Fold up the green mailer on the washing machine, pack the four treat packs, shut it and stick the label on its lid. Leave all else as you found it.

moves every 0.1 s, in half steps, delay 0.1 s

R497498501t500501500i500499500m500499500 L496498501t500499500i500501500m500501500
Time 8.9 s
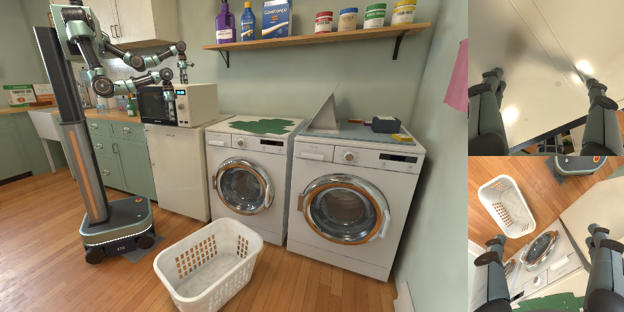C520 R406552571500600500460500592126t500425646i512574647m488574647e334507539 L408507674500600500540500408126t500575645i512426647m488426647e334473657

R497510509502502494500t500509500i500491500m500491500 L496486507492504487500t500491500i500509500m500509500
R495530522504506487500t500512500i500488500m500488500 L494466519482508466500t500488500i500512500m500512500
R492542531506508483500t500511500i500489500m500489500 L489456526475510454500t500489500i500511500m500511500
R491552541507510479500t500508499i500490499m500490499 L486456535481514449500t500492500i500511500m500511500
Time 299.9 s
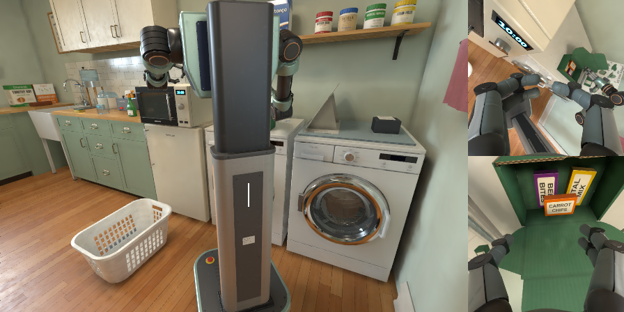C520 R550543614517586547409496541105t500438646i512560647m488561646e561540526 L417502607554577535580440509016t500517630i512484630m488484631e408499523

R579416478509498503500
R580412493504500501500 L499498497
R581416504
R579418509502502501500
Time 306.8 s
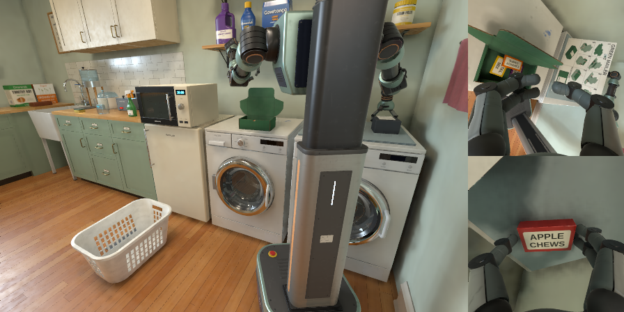C520 R739576598516598513435500576087t500447646i512552647m488551646e688510523 L533502622560577522580440492016t500517630i512484630m488484631e506499542

Rt500504500i500489500
Rt500496500i500501500m500499500
Rt500502501i500499500m500498500
Rt500508501i500497500m500496500
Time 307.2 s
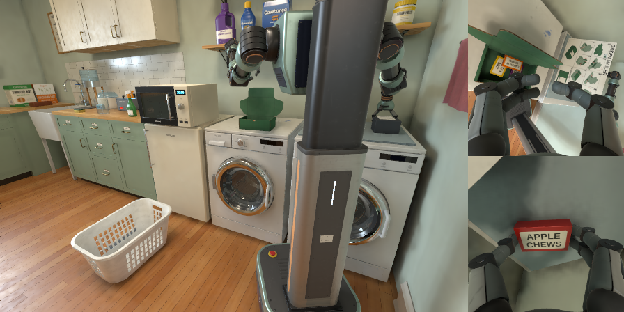C520 R739576598516598513435500576080t500447646i512545647m488544647e688510523 L533502622560577522580440492016t500517630i512484630m488484631e506499542

Rt500510501i500493500m500495500
Rt500513499i500488499m500489499
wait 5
R497494495
R496494494
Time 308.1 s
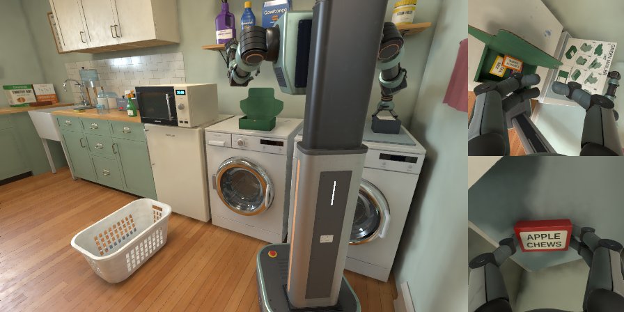C520 R739576598516598513435500576076t500450646i512543647m488543646e688510523 L533502622560577522580440492016t500517630i512484630m488484631e506499542

R496494494
hold
hold
hold
R497474497
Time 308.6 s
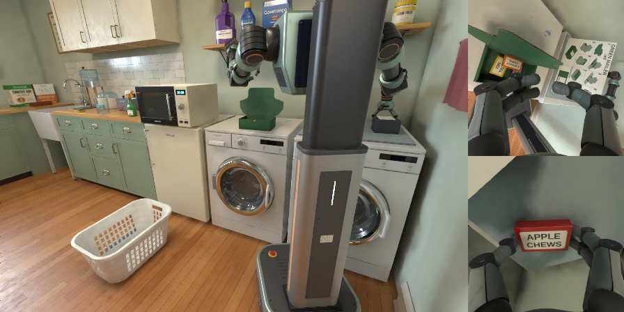C520 R739575598516598513435500576076t500450646i512543647m488543646e688511522 L533502622560577522580440492016t500517630i512484630m488484631e506499542

R495448496
R487426494503496499500
R477410494504492499500
R458406494509488499500
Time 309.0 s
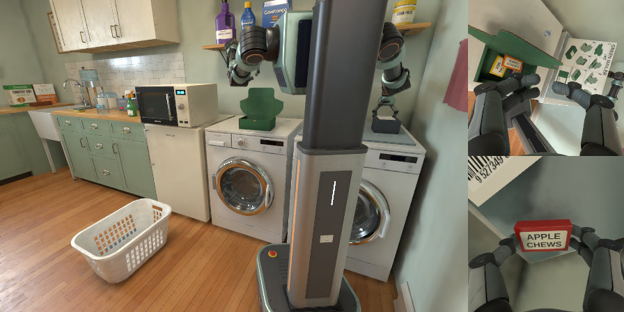C520 R738566598516598514434500575076t500450646i512543647m488543646e691512519 L533502622560577522580440492016t500517630i512484630m488484631e506499542

R437408492511484497500
R425408490513478498500
R421404491513476498500
R421404491513476498500
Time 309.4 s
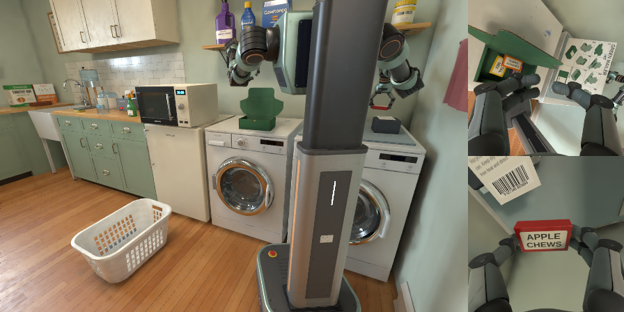C520 R726546597516596524425496566076t500450646i512543647m488543646e697512509 L533502622560577522580440492016t500517630i512484630m488484631e506499542

R420404492515476499500
R418402492516476497500
R418402492516476497500
R420402492515476499500
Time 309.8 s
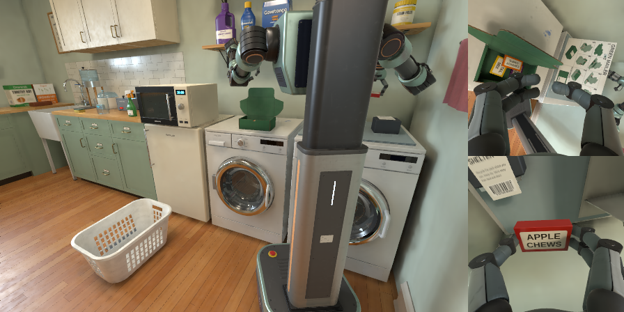C520 R708526596513592537414492551076t500450646i512543647m488543646e703508503 L533502622560577522580440492016t500517630i512484630m488484631e506499542

R425406492513476498500
R429412493513478498500
R435420493513480498500
R458450494509488499500
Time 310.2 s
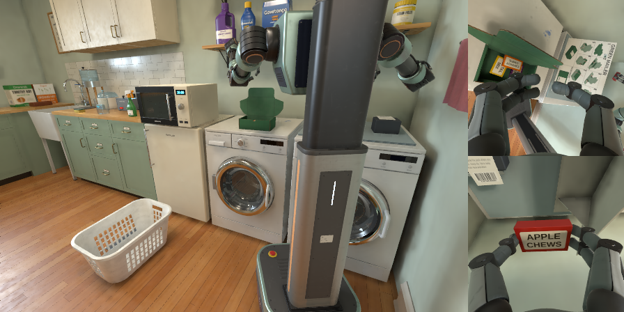C520 R691505595507587549407489534076t500450646i512543647m488543646e702505507 L533502622560577522580440492016t500517630i512484630m488484631e506499542

hold
R499496497
hold
hold
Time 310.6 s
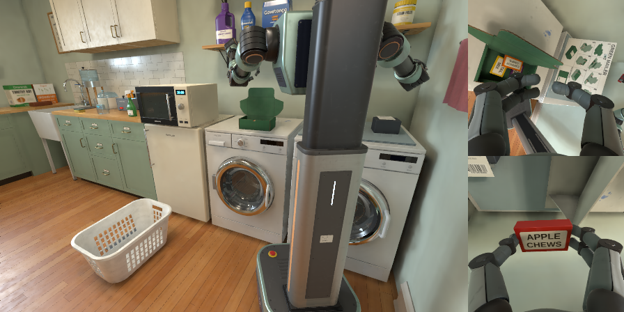C520 R686499595505585552405488528076t500450646i512543647m488543646e701505510 L533502622560577522580440492016t500517630i512484630m488484631e506499542

hold
hold
R499500497
hold
hold
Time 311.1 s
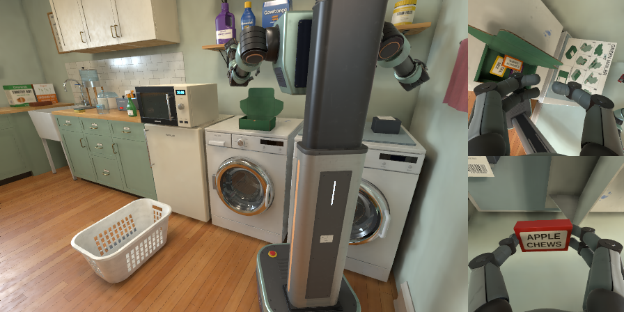C520 R686499595505585552405488528076t500450646i512543647m488543646e701505510 L533502622560577522580440492016t500517630i512484630m488484631e506499542

hold
B500501500
B500507501
B501517501
B502529502
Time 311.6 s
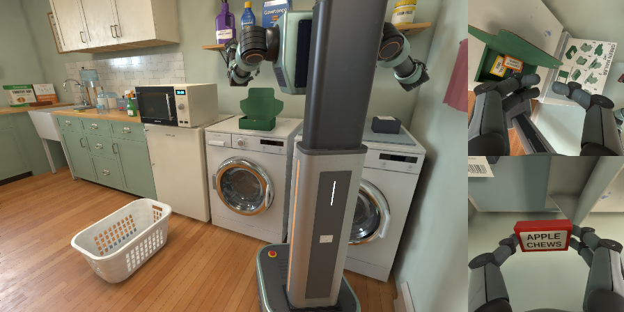C520 R686500595505585552405488528076t500450646i512543647m488543646e700505510 L533502622560577522580440492016t500517630i512484630m488484631e505499542

B502538503
B502546504
B502554505
B503558505
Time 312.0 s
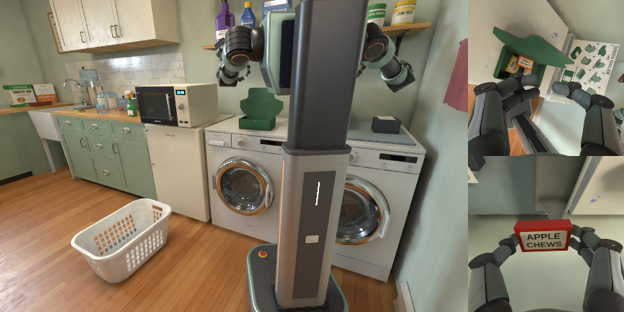C520 R668499596504585552405488527076t500450646i512543647m488543646e683505512 L515502622560577523580440492016t500517630i512484630m488484631e488499541

B503563505
B503566505
B503567506
B503566506
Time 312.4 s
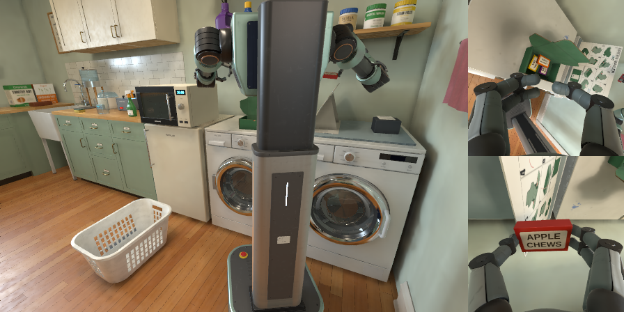C520 R639500597504585552404488526076t500450646i512543647m488543646e655505513 L486502621559577523580440494016t500517630i512484630m488484631e460499540

B503566506
B503561505
B503555504
B502549504
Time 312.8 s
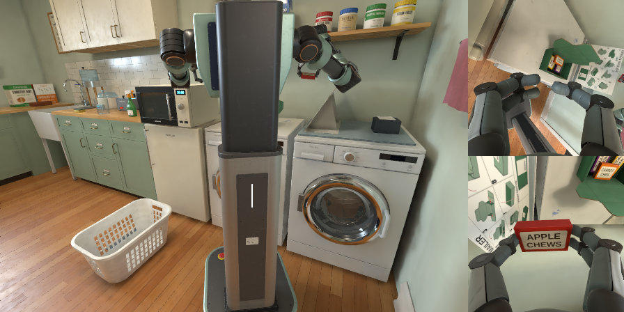C520 R607499598503585552404489524076t500450646i512543647m488543646e626505514 L453502619559577525580440495016t500517630i512484630m488484631e430499538

B502541504
R506500496 B501533503
B501524502
B501514501
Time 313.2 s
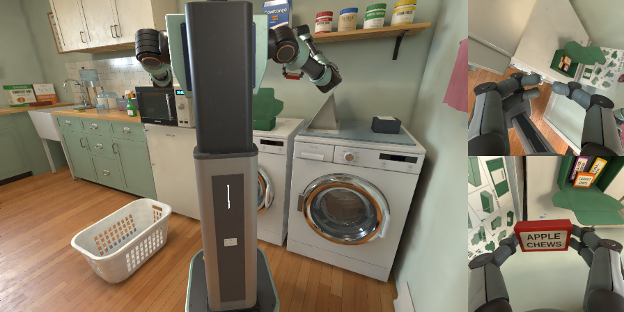C520 R587499598503585552403489523076t500450646i512543647m488543646e606505515 L432502617559577525580440496016t500517630i512484630m488484631e410499536

hold
hold
hold
hold
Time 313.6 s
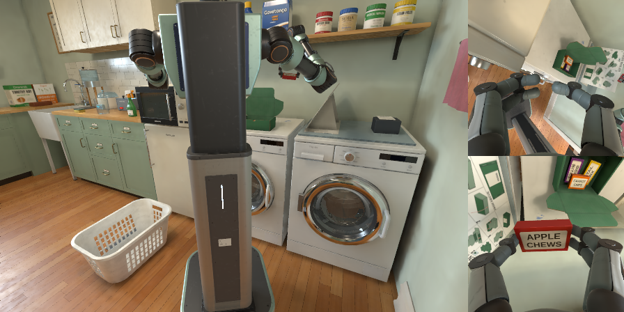C520 R583499599502585552403488523076t500450646i512543647m488543646e603505515 L429502617559577525580440496016t500517630i512484630m488484631e406499536

hold
hold
hold
hold
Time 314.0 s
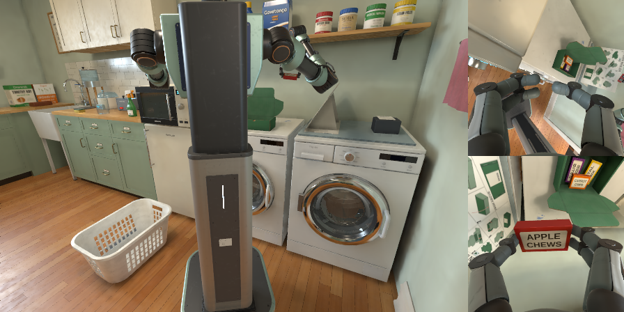C520 R584499598502585552403488523076t500450646i512543647m488543646e603505515 L429502617559577525580440496016t500517630i512484630m488484631e407499536

hold
hold
R471528505500502500500
R441562514499504502500
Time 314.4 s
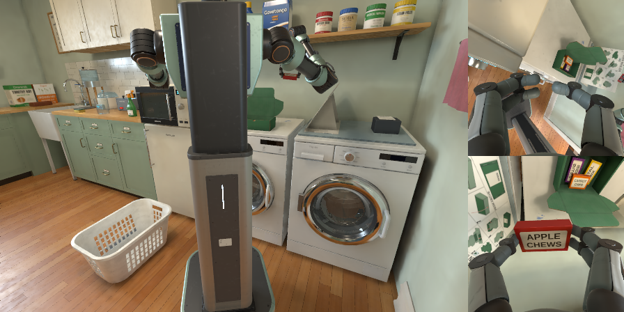C520 R584499599502585552403488523076t500450646i512543647m488543646e603505515 L430502617559577525580440496016t500517630i512484630m488484631e406499536

R422582520499506502500
R417584521499506502500
R415586520497506501500
R417586521494508500500
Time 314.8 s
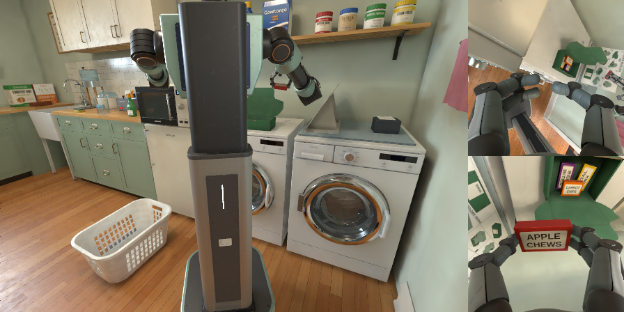C520 R569516603503586552405487527076t500450646i512543647m488543646e586522519 L429502617559577525580440496016t500517630i512484630m488484631e407499536

R417588521488508498500
R417586523482508498500
R420582524475510498500
R425580523471510499500
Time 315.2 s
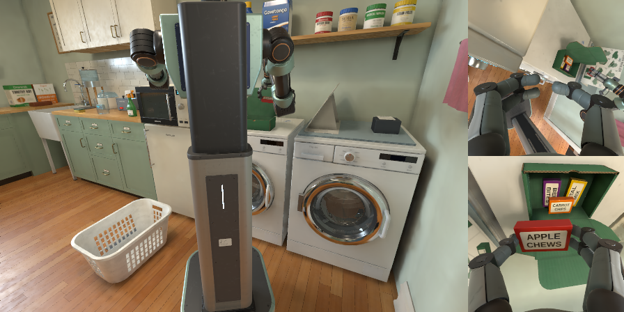C520 R551536608506590543406490533076t500450646i512543647m488543646e557535523 L429502617559577525580440496016t500517630i512484630m488484631e407499536

R434570520470508501500
R446554516473506499500
R468532508483504501500
R492508499496502501500
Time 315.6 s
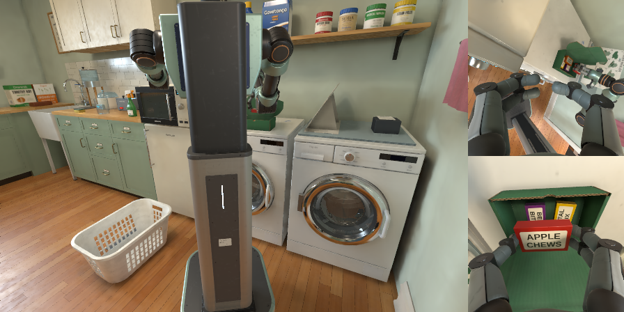C520 R536552613508597521409499540076t500450646i512543647m488543646e538531529 L429502617559577525580440496016t500517630i512484630m488484631e407499536

hold
R503496497
R501500498
R500524500
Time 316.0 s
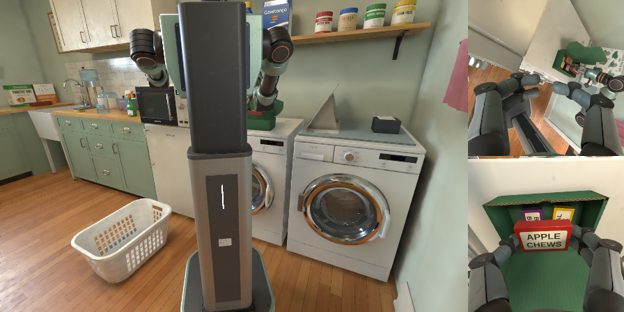C520 R535553613508598519409500541076t500450645i512543647m488543646e537530530 L429502617559577525580440496016t500517630i512484630m488484631e406499536

R498552499
R500562500
R500560500
R500544500
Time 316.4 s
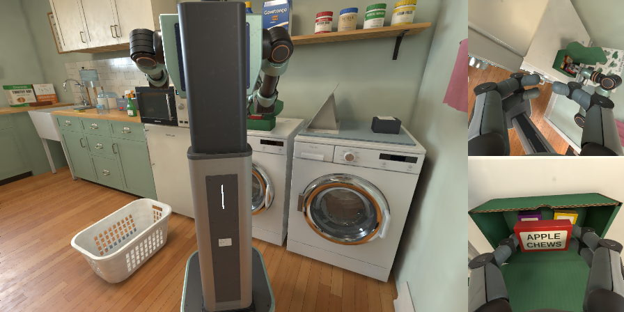C520 R535563613508598519409500541076t500450646i512543647m488543646e537533527 L429502617559577525580440496016t500517630i512484630m488484631e406499536

R499530497
R499520497
R499518497500500500500t500509500i500492500m500493500
R501510496t500503500i500497500m500497500
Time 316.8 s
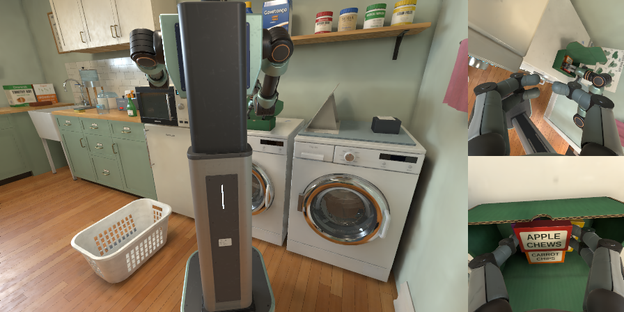C520 R534571614508598519409500541076t500450646i512543647m488543646e537534525 L429502617559577525580440496016t500517630i512484630m488484631e406499536

Rt500499500i500501500m500501500
Rt500498500i500502500m500502500
Rt500497500i500504500m500504500
R501498498t500496500i500504500m500504500
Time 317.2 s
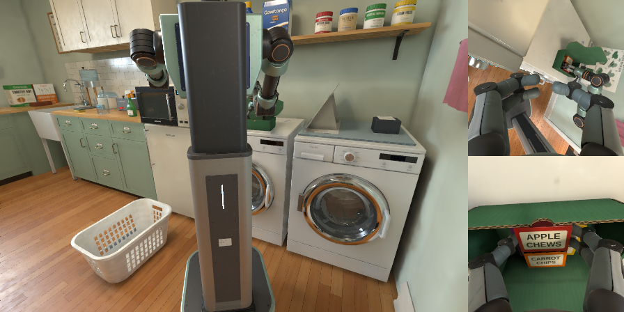C520 R535573613508598519409500541080t500448645i512545647m488545646e537535525 L429502617559577525580440496016t500517630i512484630m488484631e406499536

Rt500493500i500510500m500510500
Rt500497500
hold
Rt500501500
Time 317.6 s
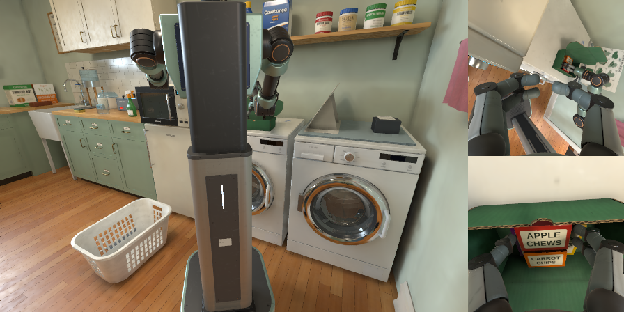C520 R535573613508598519409500541094t500442645i512553647m488553647e537535525 L429502617559577525580440496016t500517630i512484630m488484631e406499536

Rt500501500
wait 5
R501498498
hold
hold
R504476514491502491500
R507452523483504482500
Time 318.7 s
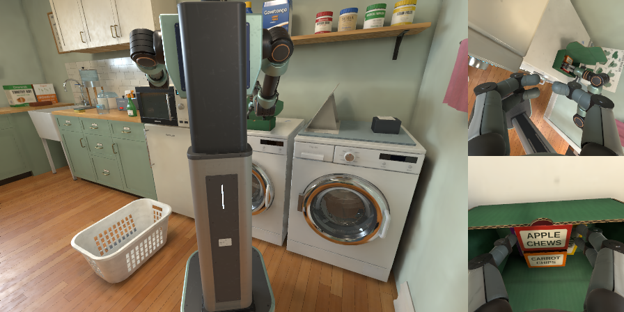C520 R535572614510598518409501541094t500443645i512555647m488555646e537535525 L429502617559577525580440496016t500517630i512484630m488484631e407499536

R501430504491500489500
R493418477504498506500t500505500i500496500m500495500
R485426455520508530500t500512500i500488500m500487500
R480440447526522549500
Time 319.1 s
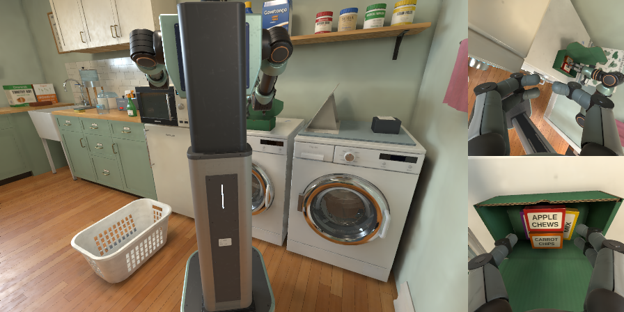C520 R534557614511598516409503542090t500446645i512553647m488553646e535529531 L429502618559577525580440496016t500517630i512484630m488484631e407499536

R475448448518530561500t500508500i500488500m500488500
R472452453501534566500t500505500i500488500m500488500
R470456456484534568500t500504500i500488500m500488500
R472458459468532565500t500505500i500488500m500488500
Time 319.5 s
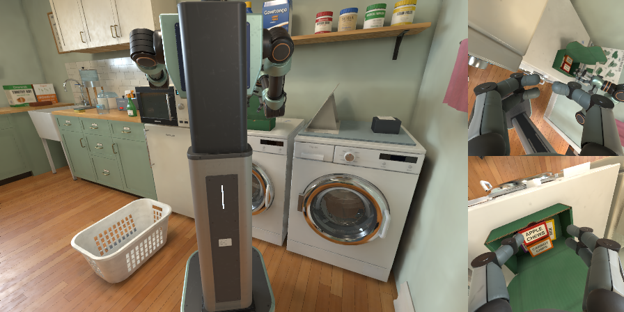C520 R527546603473593526430463561064t500456646i512538647m488538646e548536523 L429502617559577525580440496016t500517630i512484630m488484631e406499536

R472456459457528559500t500509500i500488500m500489500
R470454456452524556500t500512500i500495500m500495500
R470456456453520552500t500512500i500495500m500495500
R470456456456520549500t500501500m500499500
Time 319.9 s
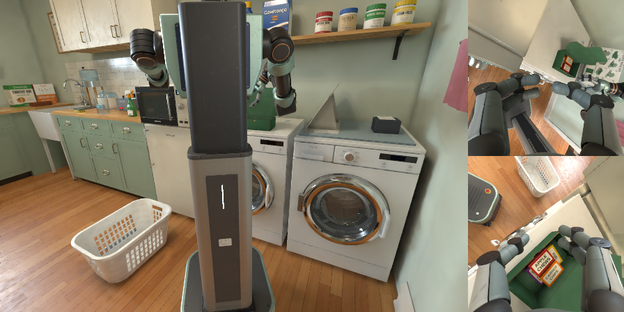C520 R520537594439579508461462584043t500466646i512527647m488527646e562533523 L429502617559577525580440496016t500517630i512484630m488484631e406499536

R472458457465524547500t500503499i500493499m500494499
R473462460475528544500t500502500i500499500m500500501
R484476472486518529500t500506499i500498499m500497499
R494490487494506513500t500502500i500501500m500501500
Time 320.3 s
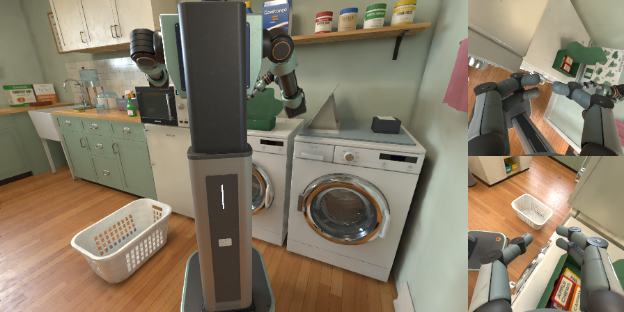C520 R514528585418557504488475596036t500471645i512523646m488524647e572535516 L429502617559577525580440496016t500517630i512484630m488484631e406499536

Rt500501500i500499500m500499500
Rt500504499i500497499m500497499
Rt500501500i500500501m500500501
Rt500504499i500498499m500498499
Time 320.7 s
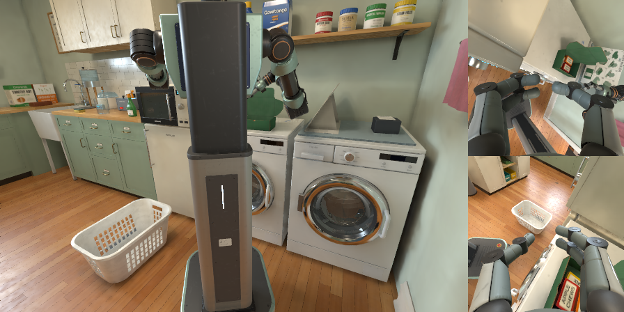C520 R513528585416554504490476597031t500474645i512522646m488522646e573535514 L429502617559577525580440496016t500517630i512484630m488484631e406499536

Rt500500501i500503501m500502501 B501500497
Ri500502500m500502500 B505502488
B511504474
B517506460
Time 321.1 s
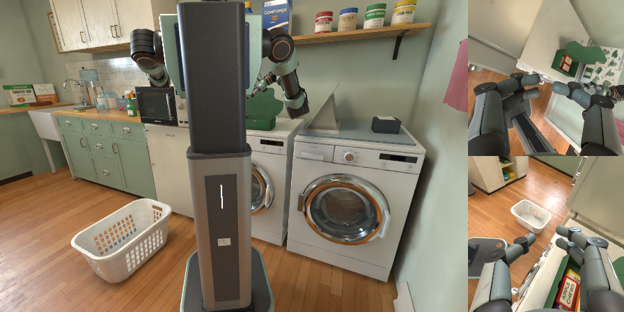C520 R516527585416554507492476597032t500475645i512524646m488524646e574535513 L433501619559577524580440494016t500517630i512484630m488484631e407499538

B522507449
B526509438
B529509432
B531510427
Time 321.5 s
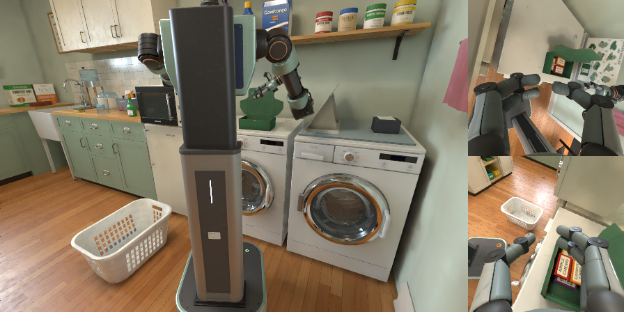C520 R534528588418554520508476597033t500474646i512524646m488524646e578535508 L457502636563577514578440481016t500517630i512484630m488484631e418499557

B530509428
B528509432
B527508436
B523507445
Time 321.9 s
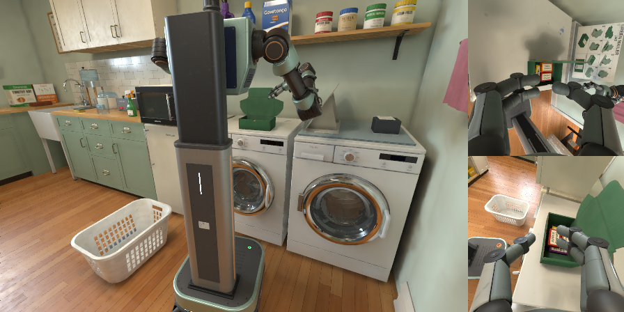C520 R558528587425554537529476593033t500474646i512524646m488524646e584535499 L493502650564577500572440465016t500517630i512484630m488484631e437499582

B518506456
B513505469
B506502484
hold
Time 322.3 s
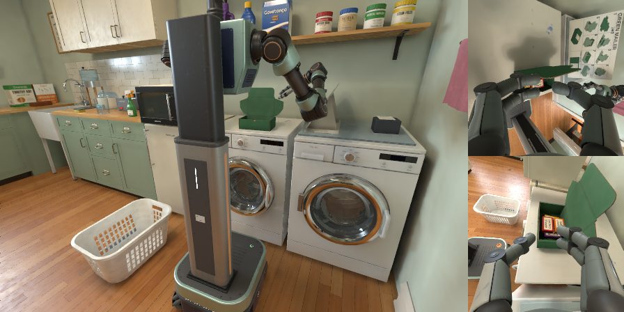C520 R571528585430554546540476589033t500474646i512524646m488524646e586535493 L514502655563577492567440456016t500517630i512484630m488484631e453499595

hold
hold
hold
hold
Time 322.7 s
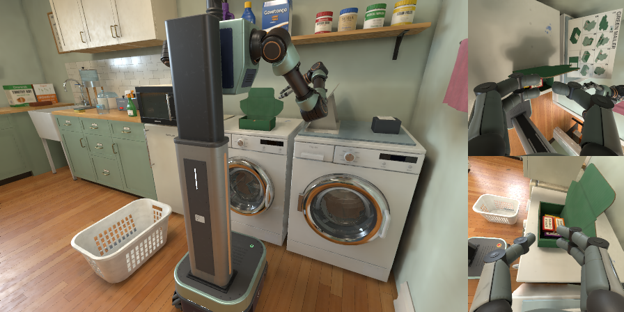C520 R571527583430554546540476589033t500474646i512524646m488524646e587535492 L514501654564577492567440456016t500517630i512484630m488484631e454499595

hold
hold
hold
hold
